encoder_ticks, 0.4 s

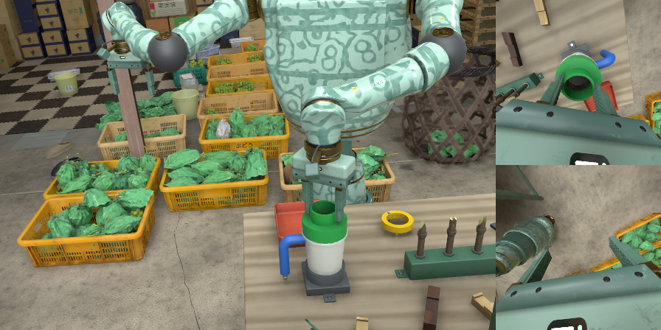R joints 79 15 89 119 56 125 3, 155 -579 276, 0 0 -100, 0 -100 0, 110. L joints 81 8 -92 56 111 -97 63, 553 57 181, 0 0 -100, -28 -96 0, 54. Torso joints 427. Base. Camera 1340 195 706, -83 -31 -46, -30 95 -8
2951,2221,3061,3398,2683,3473,2084,110,2972,2135,1006,2691,3312,945,2765,54,427,0,0,2048

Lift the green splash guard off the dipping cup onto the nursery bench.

2951,2222,3062,3398,2683,3473,2083,110,3003,2154,1012,2731,3345,910,2798,44,427,0,0,2048
